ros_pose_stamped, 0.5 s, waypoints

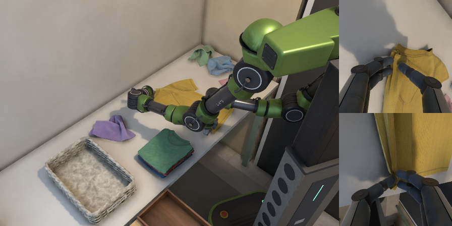R 345 199 850, 28 -33 -90, 58 -69 43, 1, tips 0 -9 143, 12 10 146, -12 9 145. L 624 434 851, 41 -26 -87, 57 -68 47, 9, tips 0 14 145, 12 -12 146, -12 -12 146. Base. Camera -593 748 2050, 66 -23 -72, -32 -95 1
right_pose: {position: {x: 0.3454, y: 0.1990, z: 0.8502}, orientation: {x: 0.917, y: 0.333, z: 0.076, w: 0.206}}
right_gripper: {position: 0.0008}
right_thumb: {thumb_x: 0.0000, thumb_y: -0.0085, thumb_z: 0.1434}
right_index: {index_x: 0.0115, index_y: 0.0096, index_z: 0.1455}
right_middle: {middle_x: -0.0115, middle_y: 0.0092, middle_z: 0.1453}
left_pose: {position: {x: 0.6244, y: 0.4341, z: 0.8506}, orientation: {x: 0.904, y: 0.347, z: 0.148, w: 0.203}}
left_gripper: {position: 0.0089}
left_thumb: {thumb_x: 0.0000, thumb_y: 0.0138, thumb_z: 0.1452}
left_index: {index_x: 0.0115, index_y: -0.0120, index_z: 0.1459}
left_middle: {middle_x: -0.0115, middle_y: -0.0124, middle_z: 0.1463}
base: {forward: 0.0000, left: 0.0000, turn_left: 0.000}

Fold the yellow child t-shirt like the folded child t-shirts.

right_pose: {position: {x: 0.3452, y: 0.1997, z: 0.8527}, orientation: {x: 0.917, y: 0.333, z: 0.076, w: 0.206}}
right_gripper: {position: 0.0228}
right_thumb: {thumb_x: 0.0000, thumb_y: -0.0211, thumb_z: 0.1459}
right_index: {index_x: 0.0115, index_y: 0.0193, index_z: 0.1469}
right_middle: {middle_x: -0.0115, middle_y: 0.0196, middle_z: 0.1468}
left_pose: {position: {x: 0.6242, y: 0.4350, z: 0.8528}, orientation: {x: 0.904, y: 0.347, z: 0.148, w: 0.203}}
left_gripper: {position: 0.0227}
left_thumb: {thumb_x: 0.0000, thumb_y: 0.0208, thumb_z: 0.1454}
left_index: {index_x: 0.0115, index_y: -0.0191, index_z: 0.1463}
left_middle: {middle_x: -0.0115, middle_y: -0.0192, middle_z: 0.1467}
base: {forward: 0.0001, left: 0.0000, turn_left: 0.000}
